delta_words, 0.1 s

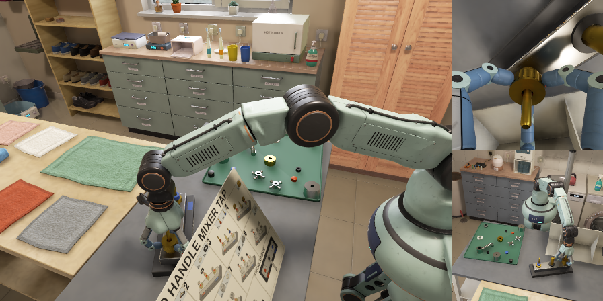R -185 668 502, -3 100 -3, 93 4 37, 40, tips 0 -27 133, 23 15 132, -26 14 132. Base. Camera 738, -3 59 81, 100 5 0

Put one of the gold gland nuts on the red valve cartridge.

R down 2 tipaway 1 ccw 21 open 5t500498500i502501500m499502500
